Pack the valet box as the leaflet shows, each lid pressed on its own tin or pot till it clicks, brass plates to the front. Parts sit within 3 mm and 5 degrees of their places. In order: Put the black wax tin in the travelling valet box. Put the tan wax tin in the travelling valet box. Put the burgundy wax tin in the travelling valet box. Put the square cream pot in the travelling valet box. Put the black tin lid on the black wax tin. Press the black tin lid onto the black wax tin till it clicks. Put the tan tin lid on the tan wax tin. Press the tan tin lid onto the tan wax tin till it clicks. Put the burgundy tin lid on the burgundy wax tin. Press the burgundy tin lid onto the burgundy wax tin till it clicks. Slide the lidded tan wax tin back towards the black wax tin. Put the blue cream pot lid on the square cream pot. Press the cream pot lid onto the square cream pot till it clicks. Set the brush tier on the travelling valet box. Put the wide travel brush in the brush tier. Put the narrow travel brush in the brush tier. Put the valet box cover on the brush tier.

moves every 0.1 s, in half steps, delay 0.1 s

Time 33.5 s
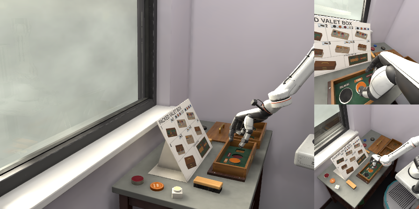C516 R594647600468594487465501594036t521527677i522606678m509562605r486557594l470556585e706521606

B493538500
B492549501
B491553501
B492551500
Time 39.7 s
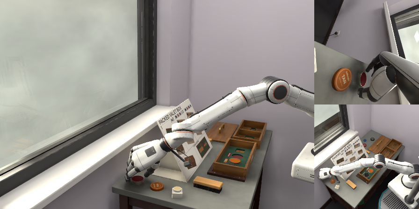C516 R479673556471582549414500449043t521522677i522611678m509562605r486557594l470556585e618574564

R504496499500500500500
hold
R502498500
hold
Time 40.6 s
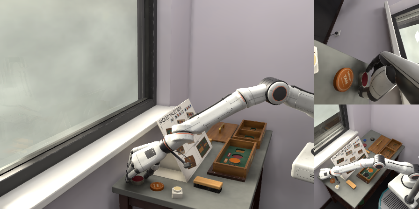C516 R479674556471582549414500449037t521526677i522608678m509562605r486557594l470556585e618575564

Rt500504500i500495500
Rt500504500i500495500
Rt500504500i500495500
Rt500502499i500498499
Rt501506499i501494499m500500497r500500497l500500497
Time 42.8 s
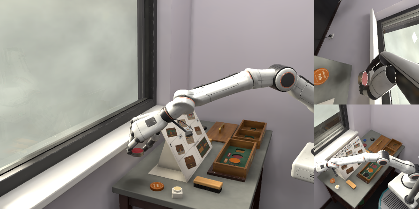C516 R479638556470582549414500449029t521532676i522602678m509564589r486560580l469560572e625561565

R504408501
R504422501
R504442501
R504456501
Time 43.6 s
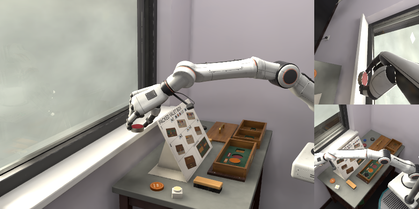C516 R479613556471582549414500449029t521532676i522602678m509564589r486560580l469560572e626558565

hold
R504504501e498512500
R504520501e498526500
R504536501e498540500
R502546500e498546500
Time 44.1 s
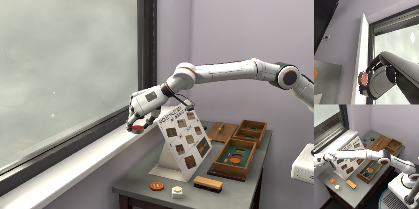C516 R479616556471582549414500449029t521532676i522602678m509564589r486560580l469560572e626561565

R504552501e498546500
R504548501e498546500
R504540501e498546500
R502536499e498546500
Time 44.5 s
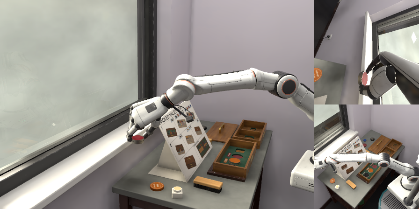C516 R479627556471582549414500449029t521532676i522602678m509564589r486560580l469560572e627570565

R504536499e498544500
R504538501e498546500
R504532501e498548500
R502518500e496538499
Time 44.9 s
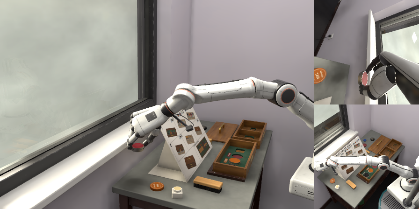C516 R479636556471582549414500449029t521532676i522602678m509564589r486560580l469560572e627579565

hold
hold
R504498501
hold
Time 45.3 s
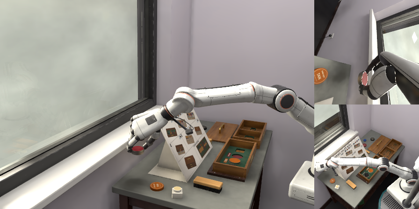C516 R479638556471582549414500449029t521532676i522602678m509564589r486560580l469560572e627584565

hold
R510480500500504500500
R521464497500508500500
R541454491500518500500
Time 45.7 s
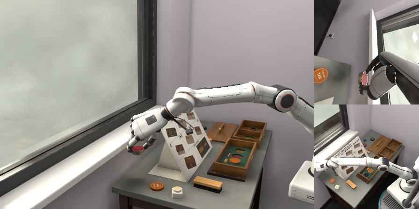C516 R480637556471582550414501450029t521532676i522602678m509564589r486560580l469560572e627583565

R560458488500528500500
R575462487500534500500
R581468486500536498500
R583474487500540498500
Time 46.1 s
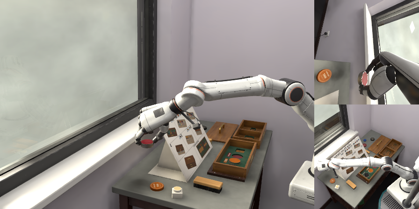C516 R491629554480582553406499466029t521532676i522602678m509564589r486560579l469560572e635575562

R581480488500540498500
R580486492503540497500
R581490498503540497500
R577496506501540496500
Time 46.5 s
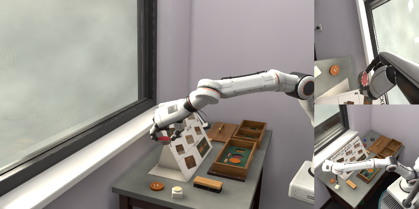C516 R509624551495583556400499494029t521532676i522602678m509564589r486560579l469560572e642568559

R574500516501540496500
R572506525501538496500
R570512533501540496500
R568518545501540496500
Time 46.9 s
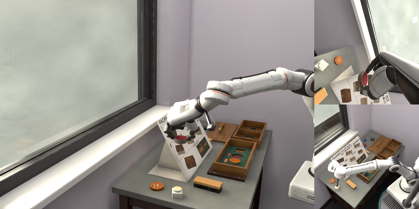C516 R526624554511583555402499521029t521532676i522602678m509564589r486560579l469560572e647565557

R564524552503540497500
R561530564503540497500
R559534571501540496500
R557540579501540496500
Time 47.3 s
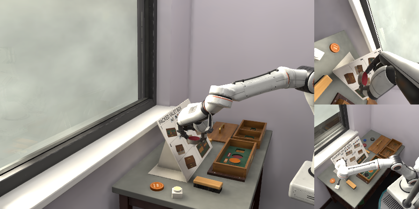C516 R540629564526583549413499548029t521532676i522602678m509564589r486560579l469560572e650562560

R554542583501538496500
R554542583501538496500
R557540581501538496500
R560538578501540496500
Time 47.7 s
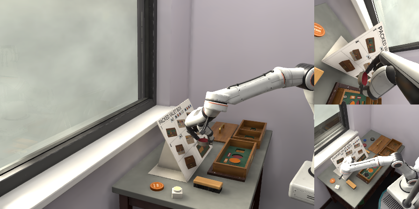C516 R553638581540583539430500571029t521532676i522602678m509564589r486560579l469560572e651560565

R561534574500540498500
R562532568500538498500
R563530564500538498500
R568528561502540499500
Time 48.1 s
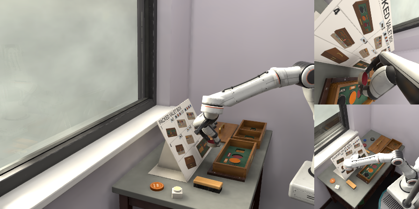C516 R566645595550583526453501588029t521532676i522602678m509564589r486560579l469560572e652559570

R569524555502538499500
R569520549500538498500
R571518548500540498500
R573522546500538498500
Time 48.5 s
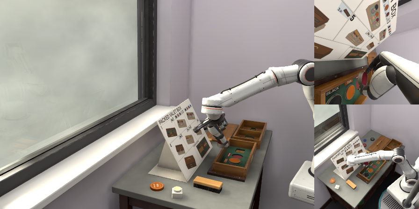C516 R580651606555583511480501598029t521532676i522602678m509564589r486560579l469560572e653558576

R572526544500538498500
R565534540500534498500
R556540534499528496500
R538542521499520496500
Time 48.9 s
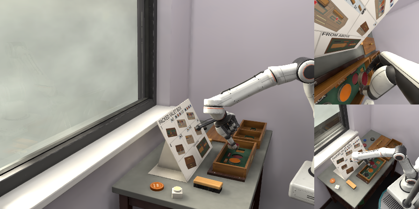C516 R595657614556583495507501600029t521532676i522602678m509564589r486560579l469560572e656556581

R522538511500512498500
R511524505
hold
hold
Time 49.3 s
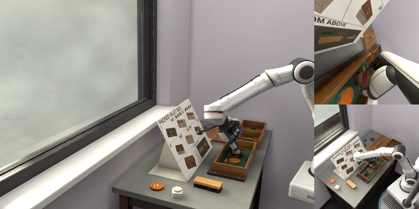C516 R601664617557582489517501599029t521532676i522602678m509564589r486560579l469560572e653557583

hold
hold
hold
R502500500
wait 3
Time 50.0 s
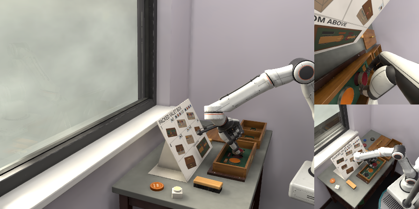C516 R601664617557582490517501599029t521532676i522602678m509564589r486560579l469560572e653558583

R500502498
R501506496502500500500
R500506498
R502506500
R502510500
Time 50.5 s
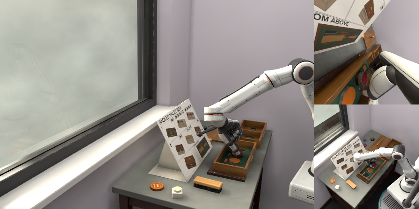C516 R600666616557582490517500599029t521532676i522602678m509564589r486560579l469560572e652558583

R502512500
R502512500
R502510500
R502506500
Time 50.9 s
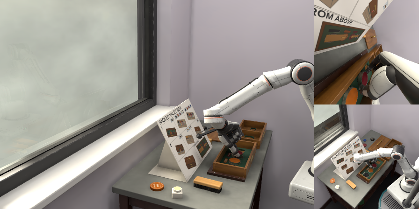C516 R600668616557582490517500599029t521532676i522602678m509564589r486560579l469560572e651559583

R502502500
hold
hold
R502490500
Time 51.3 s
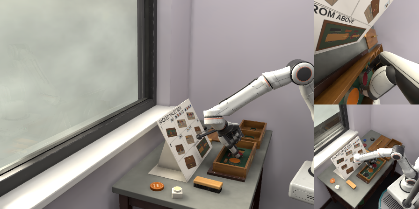C516 R600669616557582490517500599029t520533676i522602678m509564589r486560579l469560572e651559583

R502482500
R502478500
R502478500
R502484500
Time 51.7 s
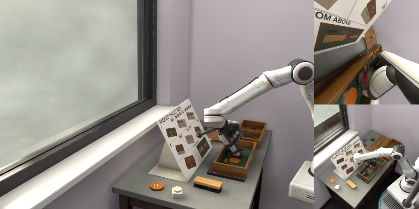C516 R600666616557582490517500599029t521533676i522602678m509564589r486560579l469560572e652558583

hold
hold
R504504501503500495500
R503508503504500491500
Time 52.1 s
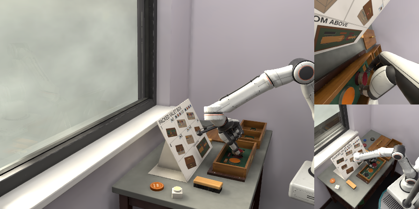C516 R600665616556582490517500599029t521533676i522602678m509564589r486560579l469560572e653558583

R501510502504500493500
R502508500
R502510500
R504512501
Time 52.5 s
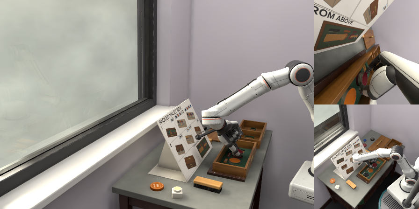C516 R600667616560579492517496598029t521533676i522602678m509564589r486560579l469560572e649560582

R504512501
R502510500
R502506500
hold
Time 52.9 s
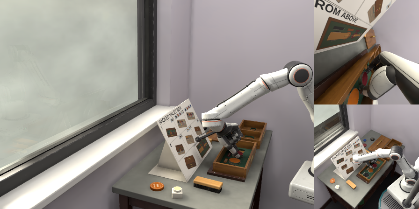C516 R600669617560579493517496599029t521533676i522602678m509564589r486560579l469560572e648561582

Rt503508499i501490498r500501500
hold
R502498500
hold
hold
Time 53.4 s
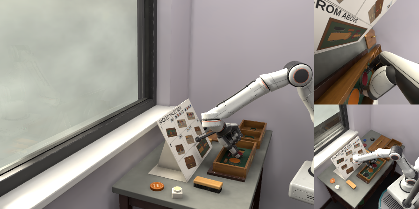C516 R600669617560579492517497598029t520532676i522602678m509564589r486561580l469560572e648561583

hold
R502498500
hold
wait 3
Rt501504499i500496499
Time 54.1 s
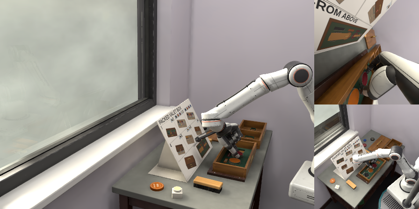C516 R600669617560579492517497599030t521532676i522602678m509564589r486561580l469560572e648561583

Rt500499500i500501500
hold
Rt500498500i500501500
Rt500498500i500502500
Rt500497500i500503500
Ri500501500r501500500l499500500
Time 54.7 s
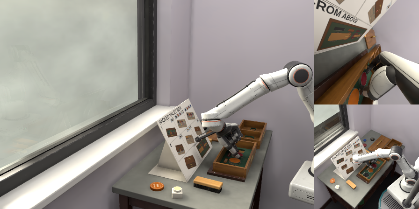C516 R600669617560579492517497599033t521530676i522604678m509564589r486561580l469560572e648561583

hold
R504486501
R504466501t501501500m500499504r499499503l501499503
R498446491501494502500m499498516r499496514l502496513
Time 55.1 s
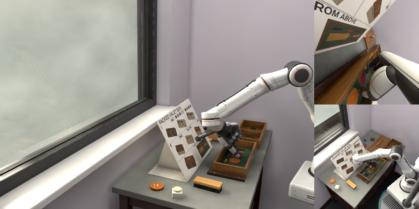C516 R600666617560579492517496598035t521528676i522605678m509564590r487560580l468559573e650560582

R485436476503484503500t501509499i500492499m500498513r499497512l502496510
R473444459505476503500t500502500i499498500m500499510r500499509l501498508
R461460446507468504500t500506499i500494499m500500502r500500502l501500501
R458476441509464504500t500497501i500501501m500500502r500500501l501500501
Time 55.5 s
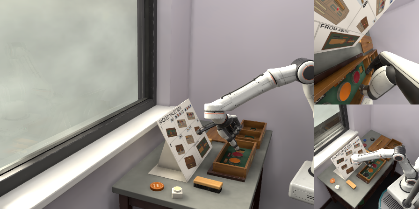C516 R595656611558581503504494600027t521533676i521601678m509561604r486557593l470555584e654557579

R458484441509464506500
R458490441506464508500l500500501
R457492438504464507500t500499500
R454492436504462507500
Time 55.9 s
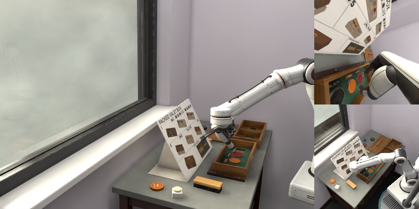C516 R585653599551582524477487596029t521531677i522602678m509561605r486557593l470555585e656556572

R450494433503462507500
R447496430501462504500
R441498427499462504500
R440500424497462503500
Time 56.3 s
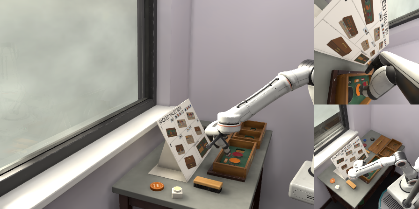C516 R573652585540583539451484585030t521531677i522602678m509561605r486557593l470555585e657557566

R436500421498462501500
R433502418496462499500
R431504418497462497500
R429504418497462497500
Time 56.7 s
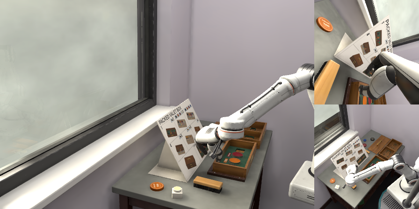C516 R558652569529583548429485569030t521531677i522602678m509562605r486557593l470555585e654560559

R429504418495464497500
R429500418495464497500
R427498419497464495500
R425496419496464493500
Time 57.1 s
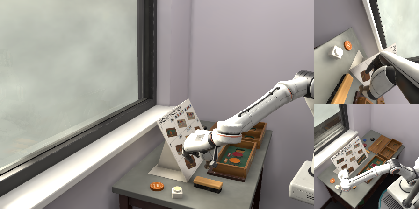C516 R541653551520582553413490548030t521531677i522602678m509562605r486557593l470555585e648566553

R424492420496466493500
R429494426497468493500
R439502436497472493500
R455516455497480495500
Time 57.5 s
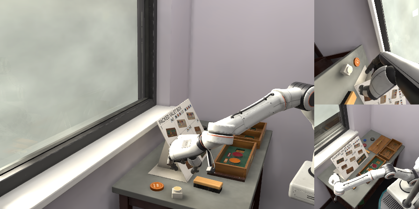C516 R525652535513582556403498526030t521531677i522602678m509562605r486557593l470555585e640576546

R470526472499488498500
R487524487498494500500
hold
R501500502
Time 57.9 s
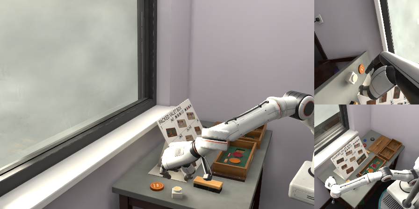C516 R519657529512581557402501519030t521531677i522602678m509562605r486557593l470555585e634584542

hold
hold
hold
R502518500
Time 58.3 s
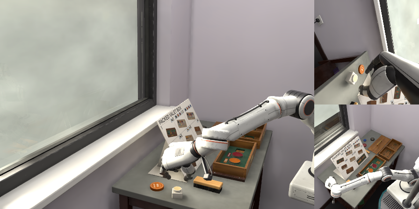C516 R519657529511582556402500518030t521531677i522602678m509562605r486557593l470555585e635584543

R502536499500498502500
R502540499500498500500
R502532499
R502526500
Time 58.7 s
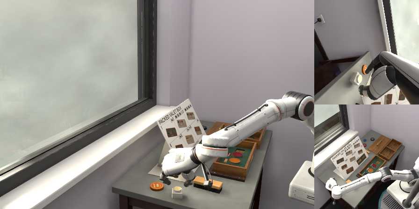C516 R519664529510582557402500518030t521531677i522602678m509562605r486557593l470555585e634585542

R502524500
R502512500
hold
hold
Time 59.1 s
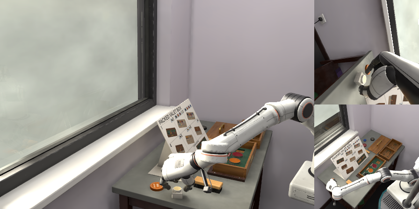C516 R519668529510582556402500518030t521531677i522602678m509562605r486557593l470555585e633586542

Rt500503500i500496500
Rt500505500i500494500
Rt500505500i500494500
Rt500504500i500493500
Rt500504500i500493500
